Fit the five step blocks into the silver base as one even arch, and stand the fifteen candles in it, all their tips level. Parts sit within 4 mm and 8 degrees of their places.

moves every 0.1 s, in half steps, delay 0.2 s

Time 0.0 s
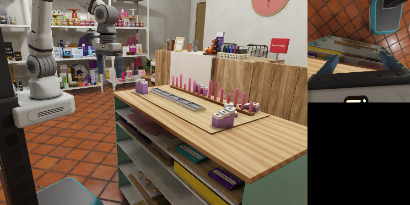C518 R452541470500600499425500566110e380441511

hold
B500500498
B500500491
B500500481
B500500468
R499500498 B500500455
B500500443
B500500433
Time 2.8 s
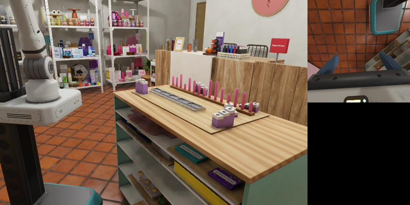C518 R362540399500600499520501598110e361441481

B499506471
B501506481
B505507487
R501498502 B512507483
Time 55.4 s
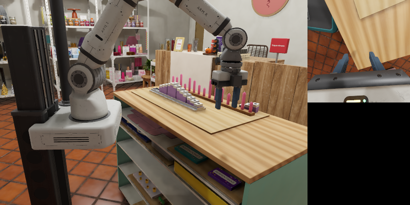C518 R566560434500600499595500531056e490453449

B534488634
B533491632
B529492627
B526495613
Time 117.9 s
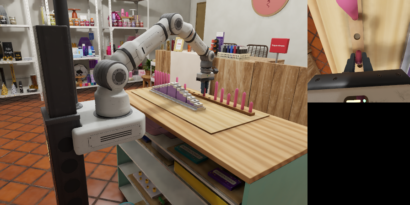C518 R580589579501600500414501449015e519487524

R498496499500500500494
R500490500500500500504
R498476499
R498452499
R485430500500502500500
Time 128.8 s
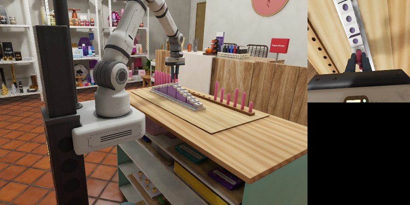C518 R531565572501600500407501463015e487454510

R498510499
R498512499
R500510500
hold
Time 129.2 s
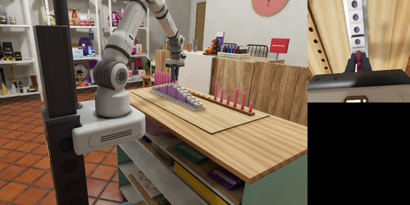C518 R531567572500600500414501448015e488455511

R500504500
hold
hold
R500500500
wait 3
R500500500500500500519
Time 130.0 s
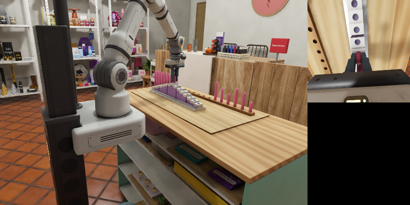C518 R531568572500600500414500449015e488455511

hold
hold
hold
hold
hold
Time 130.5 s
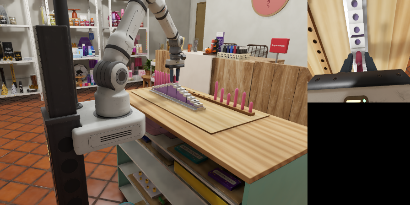C518 R531568572500600500414500448034e488455511

R500494500
R500474500
R500448500
R505418495
R518404486
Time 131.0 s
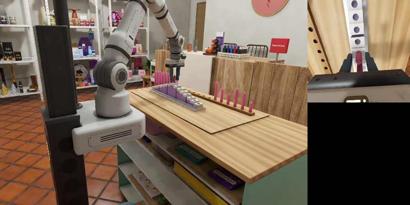C518 R531565572500600500414500449034e487453509

R543416471
R567440454
R585476443
R591502436
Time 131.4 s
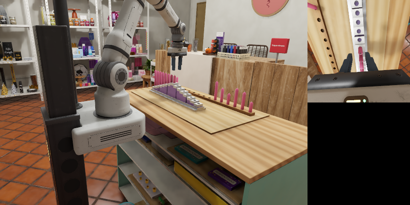C518 R537548568500600500414501449034e486449501

R593516435
R593518435
R593520435
R593520435
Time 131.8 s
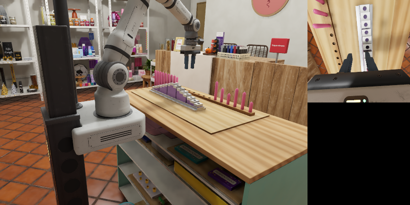C518 R553547557500600500414500449034e492451499

R593520435
R593518435
R591518434
R591518434
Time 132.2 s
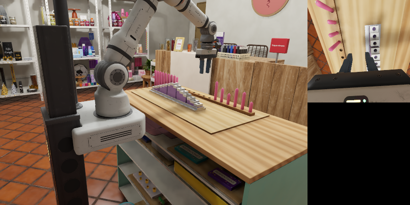C518 R572551543500600500414500449034e502455496

R593520435
R593520435
R593520435
R591520434
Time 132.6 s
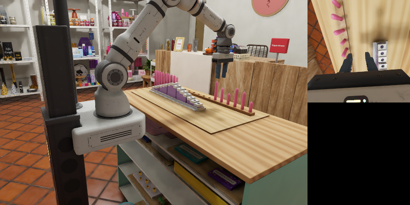C518 R594556528500600500414500449034e517463492

R591526436
R588536439
R575558448
R557580458
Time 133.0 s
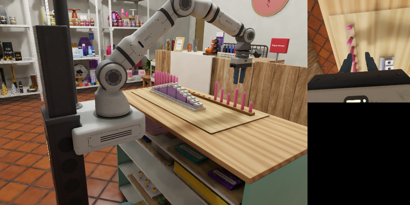C518 R610559516500600500414500449034e527471489

R536596475
R518598488
R505582497
R501560498
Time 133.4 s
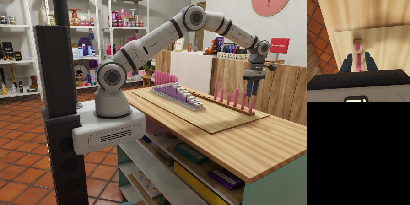C518 R623575508500600500414500449034e538485486

R498530499
hold
hold
R500498500
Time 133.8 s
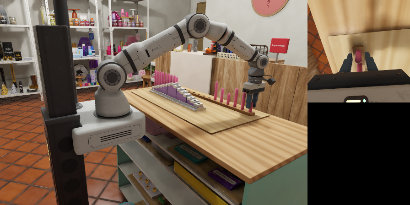C518 R623588507500600500414500449034e542490487

R500500500500500500476
hold
hold
hold
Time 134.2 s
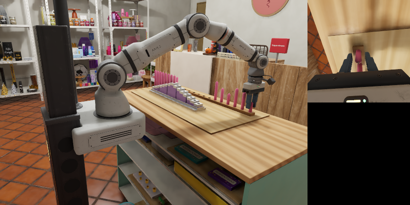C518 R623588507500600500414500449033e541490487

hold
hold
R500498500
R500492500500500500494
R500482500500500500504
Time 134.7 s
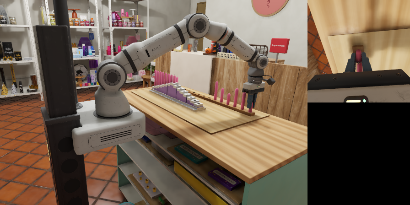C518 R623588507500600500414500449015e541490487

R500458500
R498434499
R495408503500502500500
R490396506500506500500
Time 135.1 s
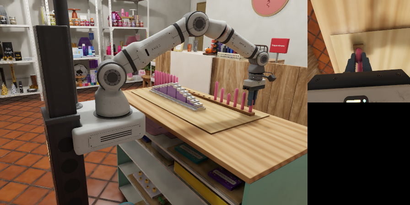C518 R623582507500600500414500449015e541489486

R482392514500506500500
R469398521500506500500
R449414534500506500500
R432436543499506502500
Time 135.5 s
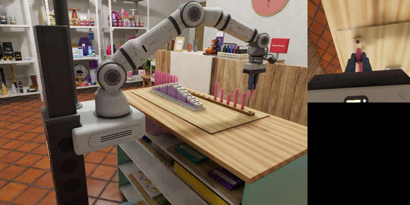C518 R621561509501600500413501452015e535480486

R417464554499506502500
R411488558499506502500
R406500561500506500500
R406502561500506500500
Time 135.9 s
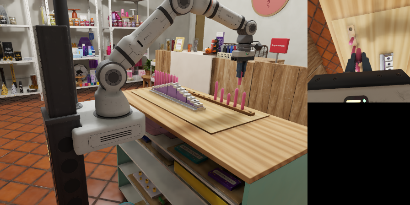C518 R606550519500600500410500456015e524468488

R406502561502506501500
R406502561501506502500
R406502561499506502500
R406502561500506500500
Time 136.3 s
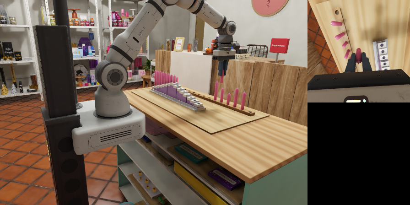C518 R585551533501600500408501460015e508457493

R406502561500506500500
R408502562
R408504562501506502500
R408504562502506501500
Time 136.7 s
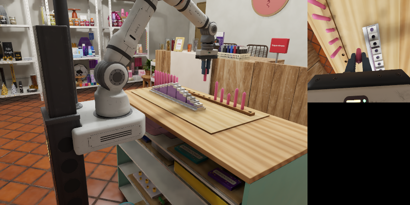C518 R568551544501600500407501463015e500453495

R407504559500506500500
R407506559500506500500
R414520557499506502500
R426532550501504502500
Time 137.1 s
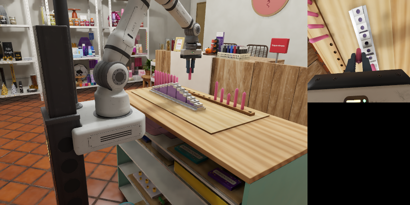C518 R549552556501600500406501467015e491450498

R452544532501504502500
R475542516
R493528504500502500500
hold
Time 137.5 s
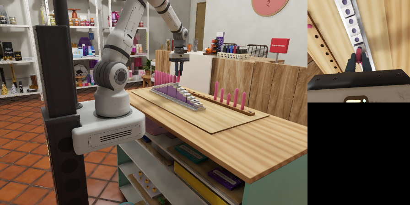C518 R535560565500600500404500470015e487451504

hold
hold
hold
R500500500
R500504500
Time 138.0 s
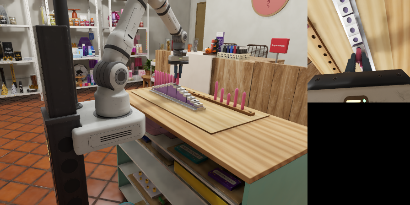C518 R535562565500600500404500471015e487452505

R500508500
R500512500500490500500
R499510498500478500500
R499510498500468500500
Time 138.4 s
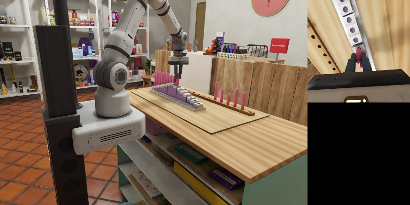C518 R535563565500600500405500468015e488452505

R500510500500466500500
R500512500500476500500
R500512500
R500512500500498500500
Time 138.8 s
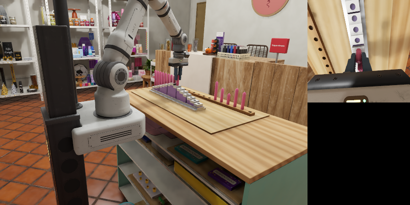C518 R535565565500600500414500450015e488453506

R500508500
hold
hold
R500500500500500500519
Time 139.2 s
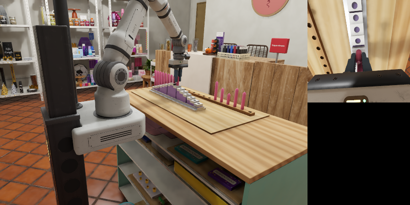C518 R535567565500600500414500449015e489453507

hold
hold
hold
hold
hold
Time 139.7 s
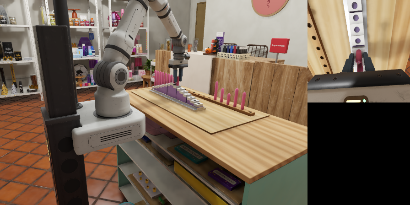C518 R535567565500600500414500449029e489453507

R500492500
R500470500
R501442498
R507414496
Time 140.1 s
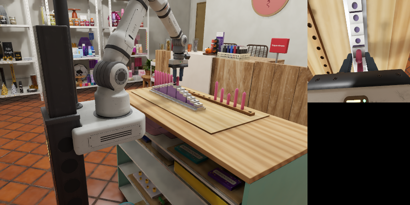C518 R535566565500600500414500449034e489453507

R524404490
R553420480
R579448470
R598484463
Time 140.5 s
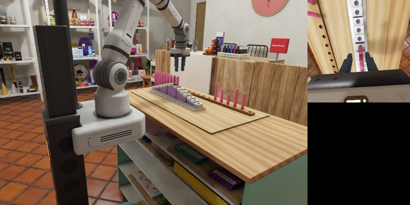C518 R539549564500600500414501449034e485449501

R604510461
R607524459
R607526459
R605524459
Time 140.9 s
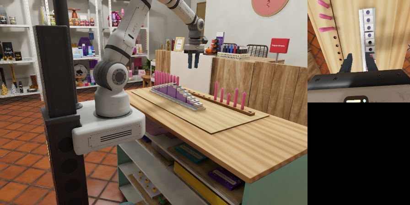C518 R558546556500600500414500449034e493451499

R603524458
R605526459
R604530461
R600538461
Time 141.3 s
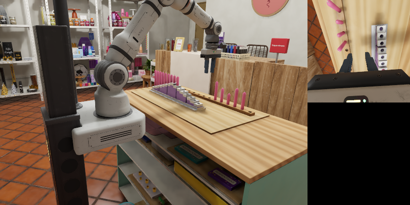C518 R580552548500600500414500449034e506459500

R589552465501498498500
R572574472
R551592481
R525604490
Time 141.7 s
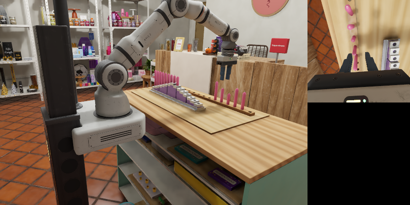C518 R601563540500600500415500448034e524473500

R510600494
R501582498
R500556500
R499528502
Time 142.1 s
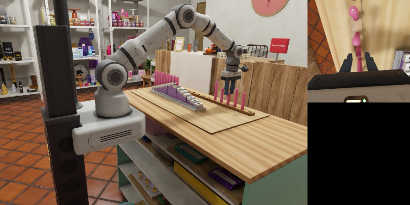C518 R605581538500600500415500448034e529480501

hold
hold
R498498499500502500476
hold
R500498500500500500500
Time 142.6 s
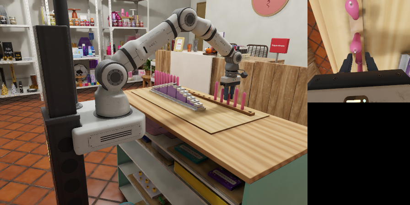C518 R605586538500600500415500448034e531484502

hold
hold
hold
R501500498500500500494
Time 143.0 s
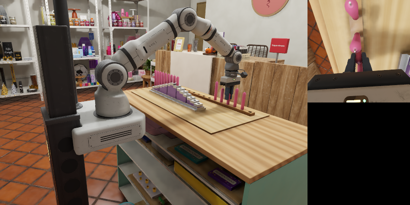C518 R605586538500600500414500448015e531484502

R501496498
R500488500
R498468501
R496446501
R482428505500504500500
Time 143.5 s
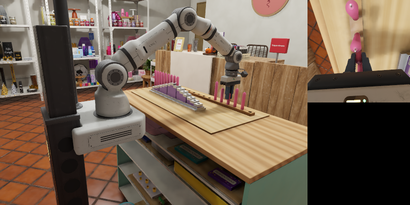C518 R605584538500600500414500448015e531482502

R461420512500508500500
R434428519500508500500
R416442524500508500500
R407458530499510502500
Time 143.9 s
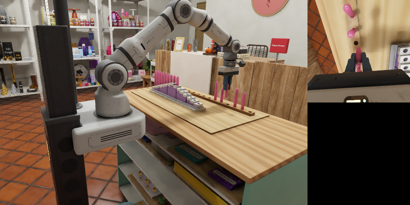C518 R600571540501600500413501451015e526476501

R402468531499510502500
R400472530499510502500
R400472530500510500500
R400472530500508500500
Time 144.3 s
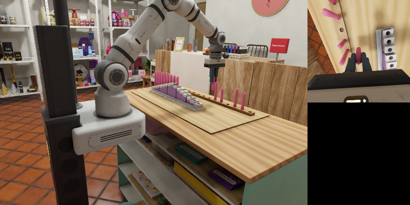C518 R578562547501600500409501458015e509461501

R402472531499508502500
R401474528499510502500
R400478530499510502500
R405494529502508501500
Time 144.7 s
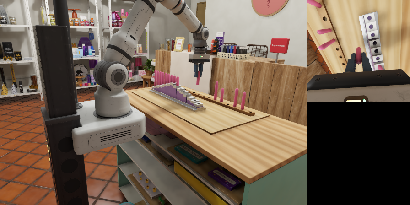C518 R557556553501600500407501464015e496453500

R414516526502508501500
R441536517499506502500
R471544508499504502500
R491536504
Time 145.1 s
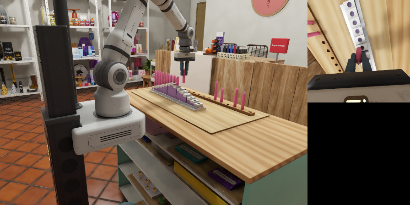C518 R540558558501600500405501469015e488450500

hold
hold
hold
hold
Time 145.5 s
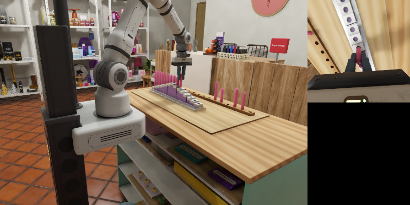C518 R539563559500600500405500470015e489451502

hold
R500502500
R500506500
R500510500
R500510500500490500500
R500510500500476500500
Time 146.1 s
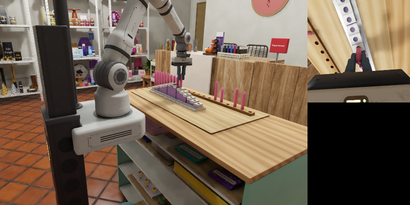C518 R539564559500600500405500470015e489451502

R500510500500468500500
R498510499500466500500
R498510499500476500500
R500510500
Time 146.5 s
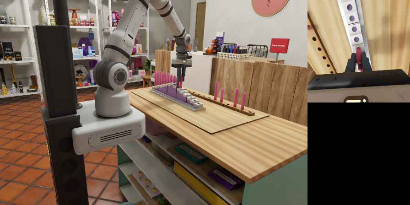C518 R539566559500600500411500454015e490452503

R500512500
hold
hold
R500502500500500500519
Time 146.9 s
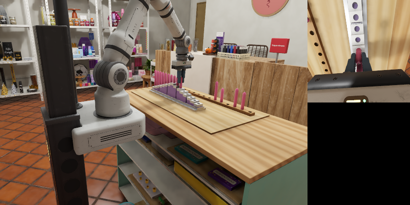C518 R539568559500600500415500448015e490452504

hold
hold
hold
hold
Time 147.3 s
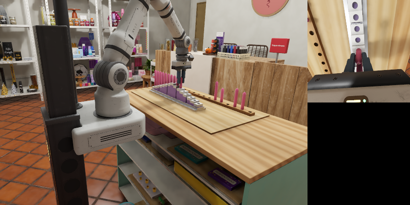C518 R539568559500600500415500448027e491453504

hold
R500498500
R500478500
R500450500500502500500
R499420504500508500500
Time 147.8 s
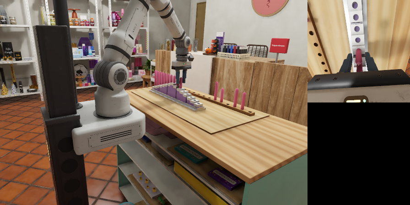C518 R539568559500600500415500448034e490452503

R499402510500512500500
R502418544504514501500
R504450584505516504500
R506488612507516504500
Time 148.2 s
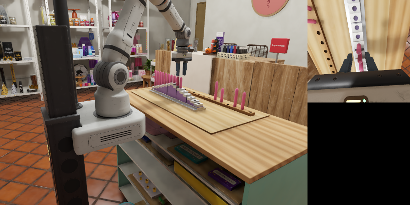C518 R539551560500600500412501453034e486449499

R506510620507516504500
R505516618510514503500
R504518619510514503500
R504520619510516503500
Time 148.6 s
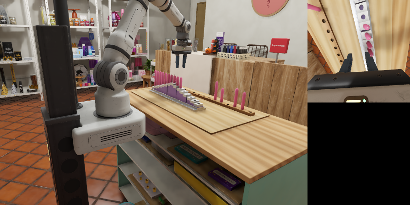C518 R540549582498600505407500463034e491457512

R505520622510516503500
R506518620510516503500
R506520620510516501500
R507524618510516501500
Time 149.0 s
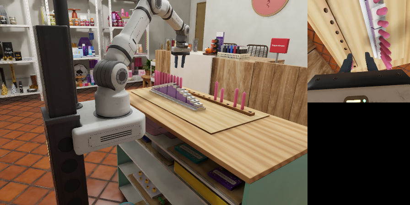C518 R541552604497599511404500473034e494467524

R505528618510514501500
R506548605508514500500
R504572588504516499500
R505594557502512501500
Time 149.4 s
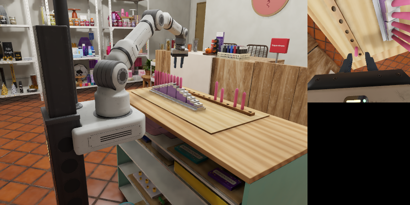C518 R543556628498599517401501483034e498485539

R504604532
R501592513
R499570504
R500540500
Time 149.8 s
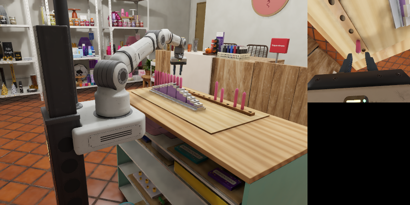C518 R544576642499598519400500491034e501510550

hold
hold
hold
R500500500500500500476
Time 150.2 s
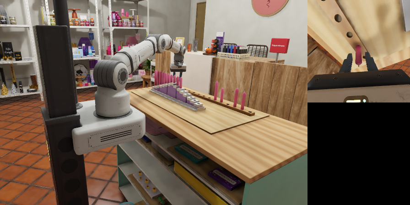C518 R544584642499598519400501491034e501511550

R500500500
hold
hold
hold
